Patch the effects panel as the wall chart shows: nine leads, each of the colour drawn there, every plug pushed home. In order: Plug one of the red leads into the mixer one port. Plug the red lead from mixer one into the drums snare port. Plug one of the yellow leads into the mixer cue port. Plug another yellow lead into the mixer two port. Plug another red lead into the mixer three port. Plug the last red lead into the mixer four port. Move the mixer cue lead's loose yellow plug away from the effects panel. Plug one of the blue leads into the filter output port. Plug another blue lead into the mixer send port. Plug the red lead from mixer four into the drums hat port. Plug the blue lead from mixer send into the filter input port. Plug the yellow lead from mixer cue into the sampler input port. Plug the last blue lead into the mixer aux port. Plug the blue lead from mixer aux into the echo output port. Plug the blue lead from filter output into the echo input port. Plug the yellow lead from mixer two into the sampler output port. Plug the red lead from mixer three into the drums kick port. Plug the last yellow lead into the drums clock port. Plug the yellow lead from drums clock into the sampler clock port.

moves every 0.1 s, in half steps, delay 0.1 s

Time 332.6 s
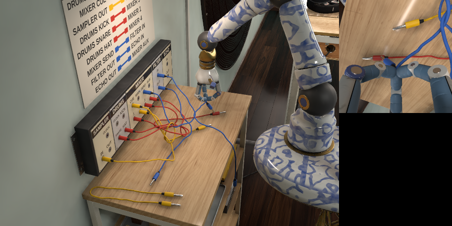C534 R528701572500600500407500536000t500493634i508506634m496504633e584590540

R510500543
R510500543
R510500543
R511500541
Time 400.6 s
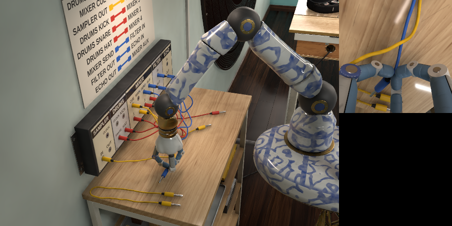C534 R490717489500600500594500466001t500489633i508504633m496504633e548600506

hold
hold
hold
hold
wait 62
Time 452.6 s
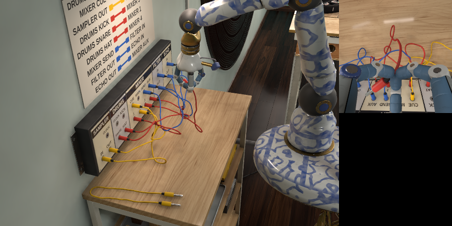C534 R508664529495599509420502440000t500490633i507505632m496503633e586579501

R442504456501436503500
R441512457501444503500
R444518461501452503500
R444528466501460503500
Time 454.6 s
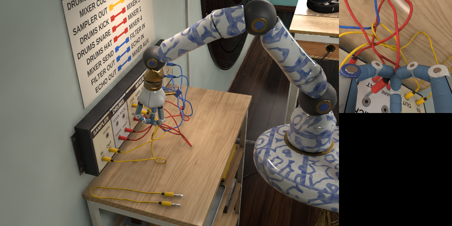C534 R475687513487599505477502403000t500489633i507505632m496503633e556593498

R477500503497486489500
R472500505497486489500
R474500506
R480500507501496498500
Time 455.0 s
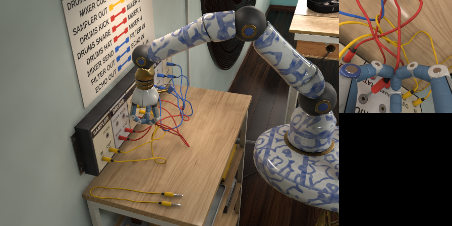C534 R470686514495600502487501401000t500489633i507505632m496503633e550598500

R482498508502496504500
R482498508502494508500
R481502510504492509500
R479500509505490512500
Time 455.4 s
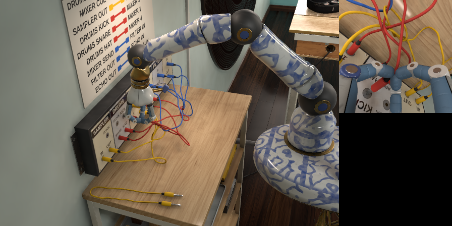C534 R466686515492600503490502401000t500489633i507505632m496503633e548600501

R475500511504492509500m505496496
R475500511t500505497i496496497m506496495
R472500512i495496496m507495494
R471500511t500506496i493495495m507494494
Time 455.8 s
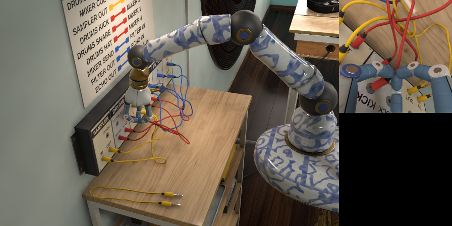C534 R463686517487599505494504400001t500490633i508505632m497504633e547601501

R475502511i492495494m508493493e484518496
R480500507t500507495i491494493m509493492e487514495
R480500507e491510500
Re494508503
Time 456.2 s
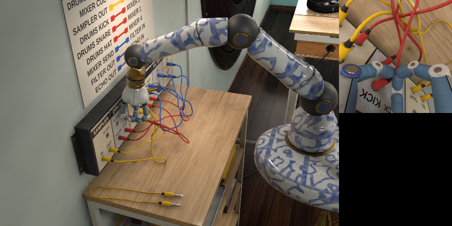C534 R460687518487599505494504400001t500490632i509504632m499505632e545604501

Rm506491493
hold
Ri489496493
R492500502t500503497i493498495m501494496
R496500500t500497499i500502498m492499499
R497500498t500493501i504505500m486502501
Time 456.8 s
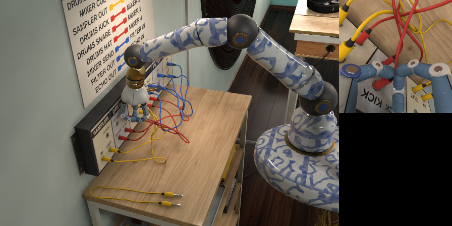C534 R460687518487599505494504400002t500490632i510504632m500506632e545603501

R498498499t500493501i505505501m486504502
R505492498t500495501i504504501m488503502
R511486497t500498500m495501501
R512480495i501500500
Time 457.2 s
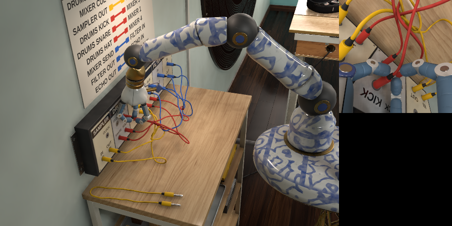C534 R460686518487599505494504400019t500482633i515509633m486509633e545603501

R516478493500502500500t500501500i499499500m501500500
R527472485500510500500
R539470476501522498500
R547476467499544497500
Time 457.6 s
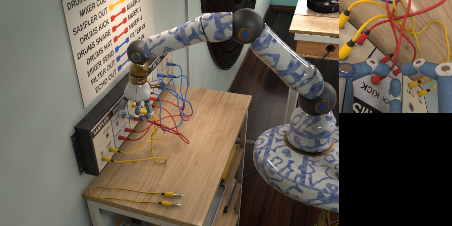C534 R464682516487599505491504400020t500482633i515509633m484509633e550598499

R546486459498564496500
R545496454498582496500
R540504449498592496500
R535508446496596495500
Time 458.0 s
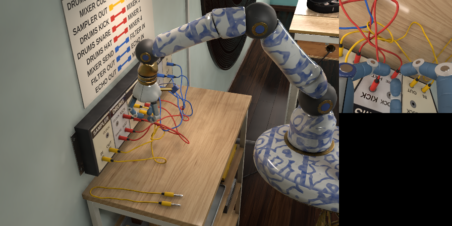C534 R473678508491599509451503413019t500483633i515509633m485509633e556593493

R532512444495596497500
R527516444497596498500
R525518443496596500500e501508457
R521520443496596500500e501510457
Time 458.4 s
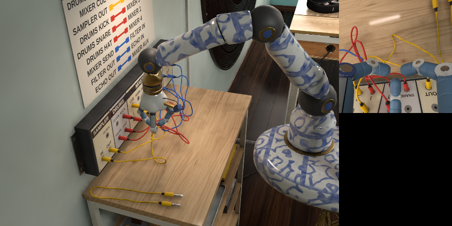C534 R481681497499600509407502464019t500483633i515509633m485509633e558593484

R518522444495598502500e502510460
R514524443496598502500
R511526444496596502500
R509526443496596502500
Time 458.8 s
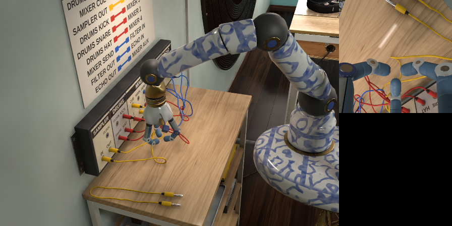C534 R485686485503600505405501532019t500483633i515509633m485509633e559595476

R509528443497596505500
R507530444497596505500
R503532446500594504500
R500530456500586504500e503522454
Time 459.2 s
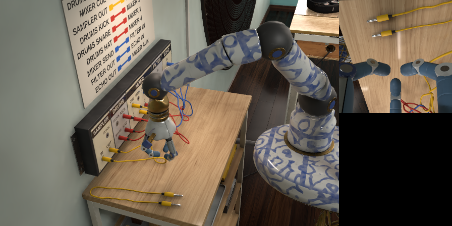C534 R486692473502600501447501585019t500483633i515509633m485509633e560598468

R499526465500576504500e506520457
R501520478500554504500
R500514488501534503500
R499506497500516500500
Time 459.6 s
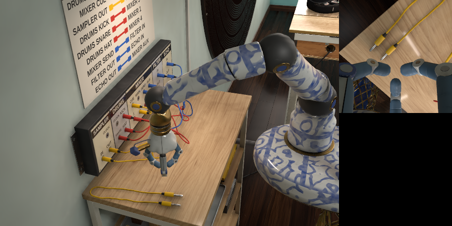C534 R487697465500600500498500600019t500483633i515509633m485509633e561602459

R500502500
R500500500
hold
R500502500
R496512502
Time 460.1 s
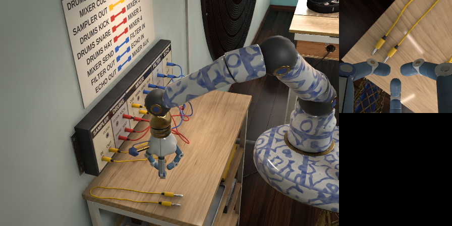C534 R486698464500600500505500600019t500483633i515509633m485509633e560603458

R492528502500502500500
R485550503499506502500
R482568504499508502500
R481576505500508500500
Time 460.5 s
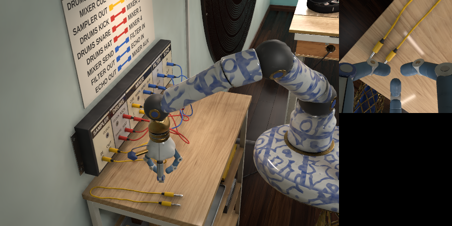C534 R485704464500600500507500600019t500483633i515509633m485509633e557606458

R484576505500506500500
R489566503
R494554503
R497536501
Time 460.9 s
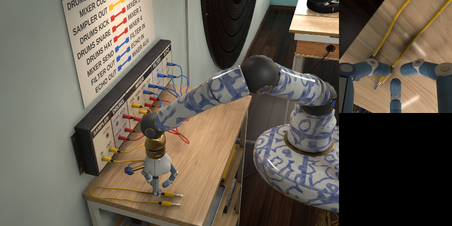C534 R481720465501600500511500599019t500483633i515509633m485509633e550615456

R499522502
R502510501
hold
hold
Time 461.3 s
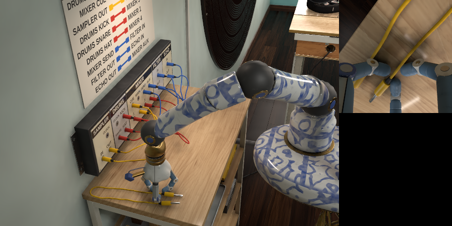C534 R481725465500600500511500599019t500483633i515508633m485509633e548618456

hold
Rt500504500i496498500m504497500
R500504500t500505500
Ri496498500m504497500
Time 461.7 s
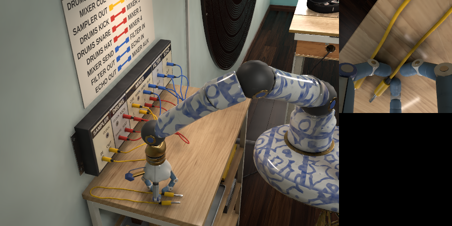C534 R481725465500600499511501599015t500485633i513508633m487508633e548617457

Rt500504500i496498500m504498500
R500502500t500504500i496497500m504498500
Rt500504500i496497500m504498500
Rt500505500i495497500m504497500
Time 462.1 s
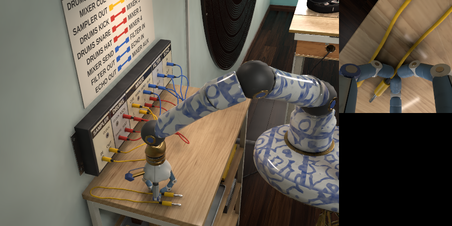C534 R481725465500600500511500599007t500489633i510506633m490506633e548618456

R502502501t500500499m505497500
R502496501t500500499i499499499m505496499
R500490500m506496499
R500474500m506496499
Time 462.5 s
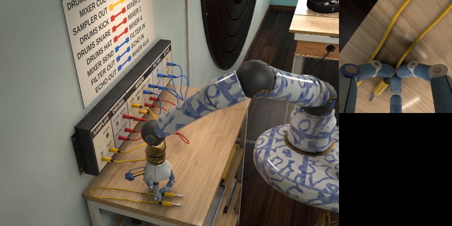C534 R481724465500600500511500599004t500488634i509505634m494505634e548617456

R500462500m506496498
R500462500t500504498i496498498m504497496
R500472500t500506496i494496496m505496494
R500484500
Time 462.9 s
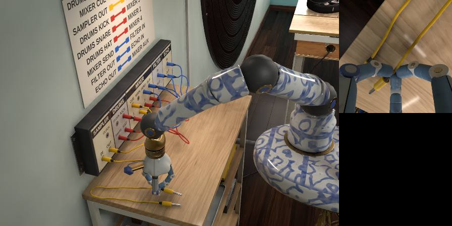C534 R481718465500600500511500599002t500488634i508505633m496503634e550614457

Rt500505497
hold
hold
R500492500e504502493
R499484502
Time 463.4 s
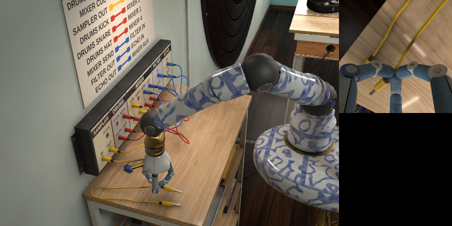C534 R481716465500600500511500599001t500488633i507504632m496503634e551613457

R497470501500496500500
R495456504500488500500
R494446506501470498500
R493442508500448496500
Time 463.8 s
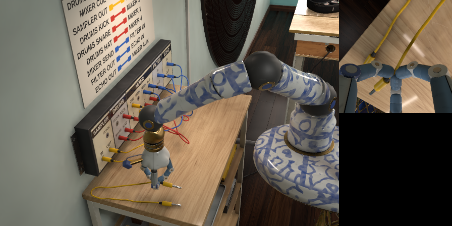C534 R480711466500600500508500600001t500489633i507504632m496503634e553611458

R494442510498426495500
R495442513501412494500t500505497i494497496m506496495
R497442517501404494500t500506497i494496496m507495494
R498444520503402495500t500507496i493495495m508494493
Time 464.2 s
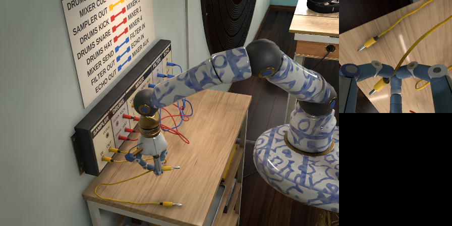C534 R479698468503600501460500592001t500489633i507505632m496503633e553606464

R500446528503400495500t500507495i492495494m509494492e509476528
R505450532505400496500t500508495i491494493e513476526
R509456537505400496500e518472529
R512462544506402497500
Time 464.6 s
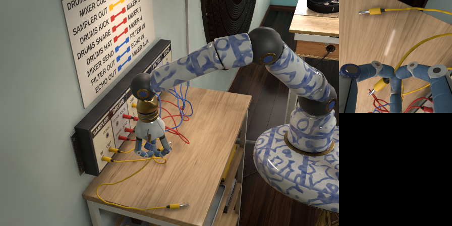C534 R479687473503600506410500543000t500489633i507505632m496503633e555600470

R514470549506402497500
R513478554507400499500
R511486557507400499500
R506492559506400501500
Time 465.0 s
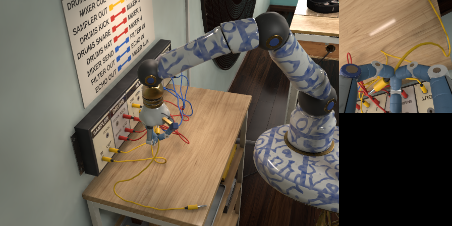C534 R481681484498599511404501473000t500489633i507505632m496503633e560593478

R495500557505400503500
R484508553503404502500
R471516543503418502500m510494492
R460520535502436504500
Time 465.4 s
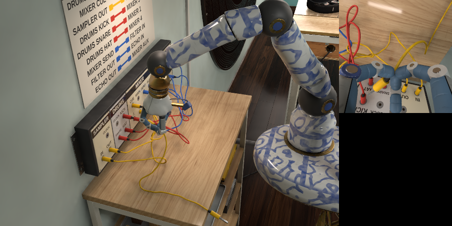C534 R480681496489599510444502417000t500489633i507505632m496503633e563589488

R461522524501458503500
R467520518501478503500e472518505
R476514509501490503500
R485508505t500505496i494496495m507495494
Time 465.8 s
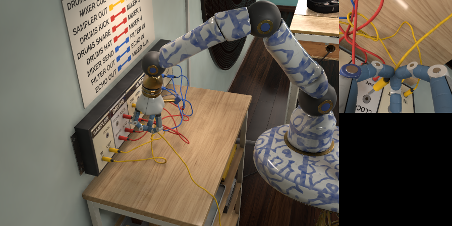C534 R472685501485599506475502403000t500489633i507505632m496503633e557593492

R494504503500500500500t500504498i496497497m505497496
hold
hold
hold
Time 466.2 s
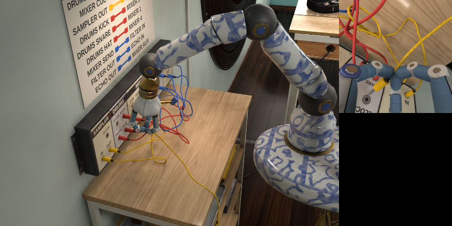C534 R470686502484599506476502403000t500489633i507505632m496503633e555594492

hold
hold
hold
hold
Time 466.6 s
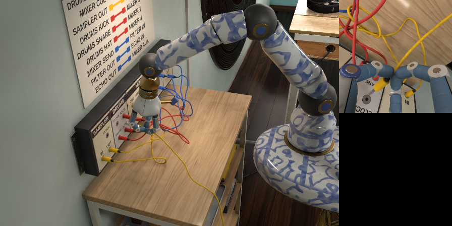C534 R470686502484599506476502403000t500489633i507505632m496503633e555594492

hold
hold
hold
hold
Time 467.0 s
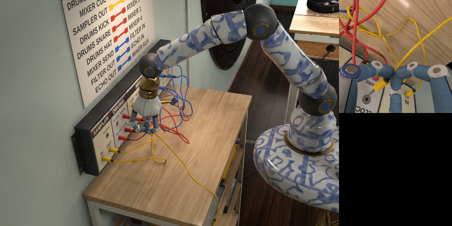C534 R470686502484599506476502403000t500489633i507505632m496503633e555594492

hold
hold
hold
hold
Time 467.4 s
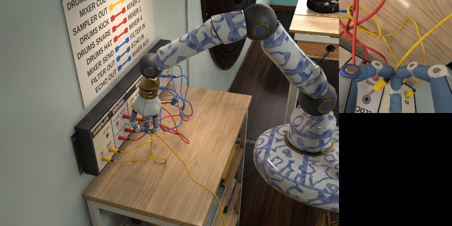C534 R470686502484599506476502403000t500489633i507505632m496503633e555594492

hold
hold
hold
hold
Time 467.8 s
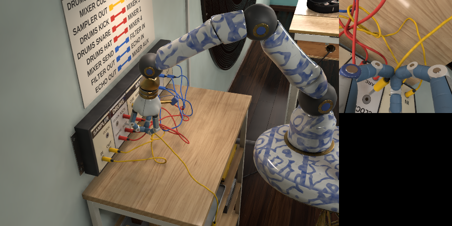C534 R470686502484599506476502403000t500489633i507505632m496503633e555594492

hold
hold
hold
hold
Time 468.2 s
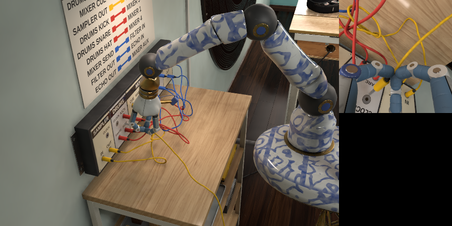C534 R470686502484599506476502403000t500489633i507505632m496503633e555594492

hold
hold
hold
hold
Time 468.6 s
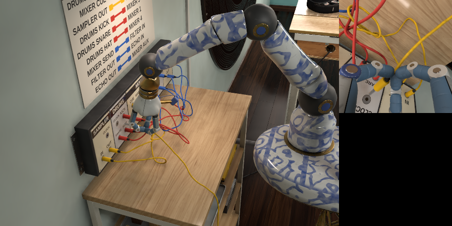C534 R470686502484599506476502403000t500489633i507505632m496503633e555594492

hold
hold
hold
R495500502
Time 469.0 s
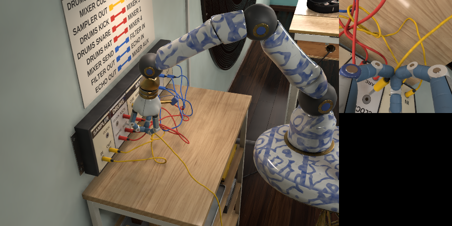C534 R470686502484599506476502403000t500489633i507505632m496503633e555594492

R486500501499498497500
R477500503499496497500
R471500507
R474498508500498500500
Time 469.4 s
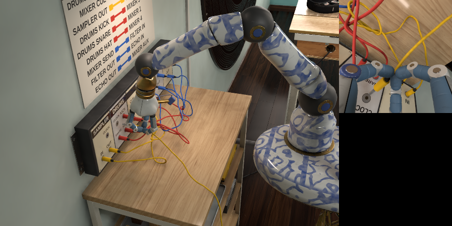C534 R468686502485599506477502403000t500489633i507505632m496503633e553596492

R480500507
R482500508502500504500
R480500507502498508500
R479500509503498511500
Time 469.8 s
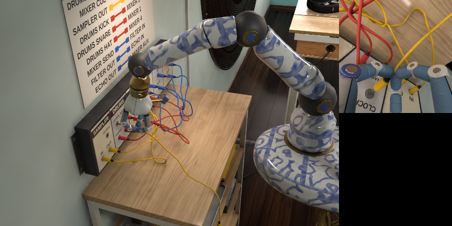C534 R463686504485599506478503402000t500489633i507505632m496503633e549599493

R479500509505498512500
R476500509504498509500
R475500511t500505497i495496496m506495495
R474498513t500506496i494495495m507495494
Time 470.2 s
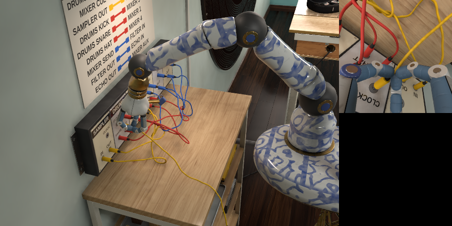C534 R459687505478597508479503402001t500489633i507505633m496504633e549599493

R470500513i492495495m507494494
R473502510t500507496i491494494m508493493
R480500507t500508495i491494493m509493492
R480500507
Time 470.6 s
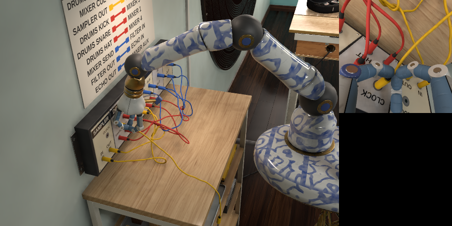C534 R456686506478597508479503402000t500489633i508505632m497504633e547602494

Ri490494493
hold
R483500506
hold
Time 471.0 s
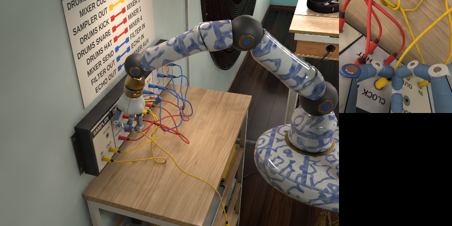C534 R456686506478597508479503402001t500489633i509504632m498505633e546602494

hold
hold
hold
hold
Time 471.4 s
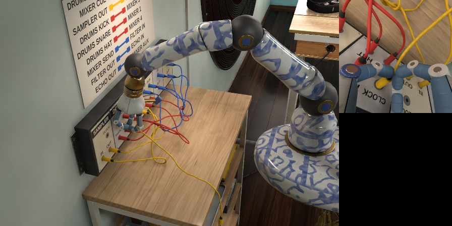C534 R456686506478597508479503402001t500489633i509504632m498505633e546602494

hold
hold
hold
hold
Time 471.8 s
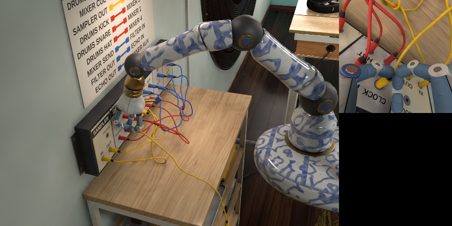C534 R456686507478597508479503402001t500489633i509504632m499505633e546602494

hold
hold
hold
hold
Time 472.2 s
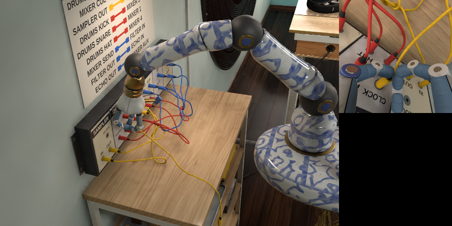C534 R456686507478597508479503402001t500489633i509504632m499505633e546602494

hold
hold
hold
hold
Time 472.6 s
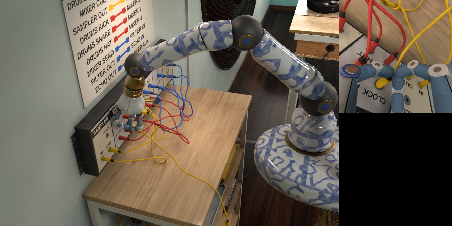C534 R456686507478597508479503402001t500489633i509504632m499505633e546602494

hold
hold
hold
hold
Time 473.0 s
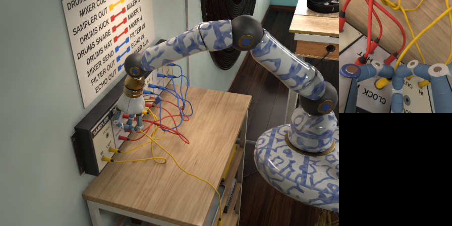C534 R456686507478597508479503402001t500489633i509504632m499505633e546602494

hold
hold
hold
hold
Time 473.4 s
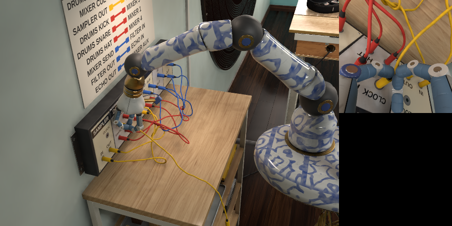C534 R456686507478597508479503402001t500489633i509504632m499505633e546602494

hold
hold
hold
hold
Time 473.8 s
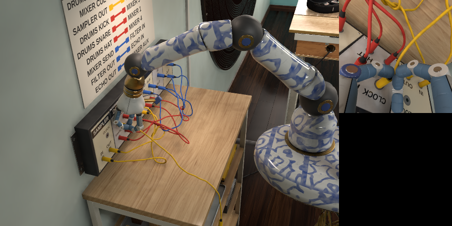C534 R456686507478597508479503402001t500489633i509504632m499505633e546602494

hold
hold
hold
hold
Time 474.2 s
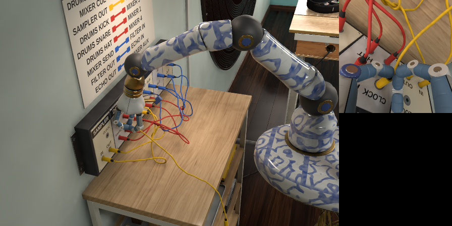C534 R456686507478597508479503402001t500489633i509504632m499505633e546602494

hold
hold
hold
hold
